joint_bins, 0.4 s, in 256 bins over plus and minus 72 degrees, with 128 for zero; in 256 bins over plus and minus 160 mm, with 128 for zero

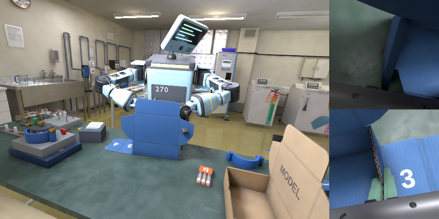R joints 94 30 -108 107 39 -69 94, 504 -111 24, 53 1 -85, 0 -100 0, 3. L joints 97 26 -103 90 82 -75 65, 488 123 30, 0 2 -100, 0 -100 -2, 9. Torso joints 486. Base. Camera 1256 126 449, -96 -12 -27, -14 99 6

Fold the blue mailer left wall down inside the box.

128 128 128 128 128 128 128 0 128 130 129 129 129 129 127 0 128 128 128 128
